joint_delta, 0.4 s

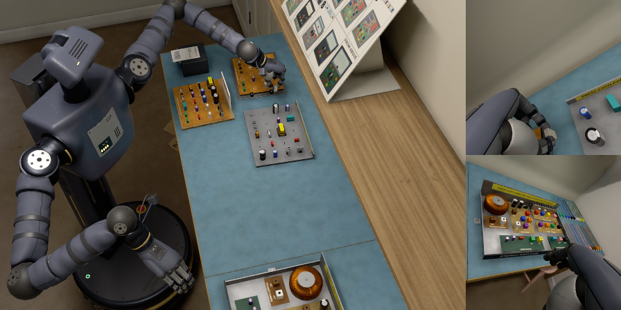R joints 68 57 -47 114 -119 92 -136, 544 -277 224, 0 0 -100, 100 0 0, 96, tips 15 -12 123, 21 106 124, 4 106 125, -13 107 122, -28 104 102. L joints 52 104 -68 108 56 -55 73, 404 615 95, 1 1 -100, -64 -77 -2, 2, tips 15 -33 124, 16 -56 126, 7 -45 63, -10 -43 55, -22 -42 51. Torso joints 636. Base. Camera 1069 -729 1486, -35 53 -77, 87 50 -6

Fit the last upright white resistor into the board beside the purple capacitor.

L495484514482486310737498t502485495i503516494r500500500l501501501
